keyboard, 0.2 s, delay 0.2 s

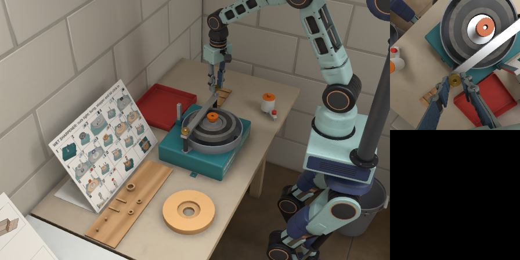R 89 1034 1505, 0 100 0, -77 0 -64, 28. Base. Camera 2032, 0 64 76, 100 -1 0

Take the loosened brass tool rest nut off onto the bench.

> d15 f5 w10 e17 x28
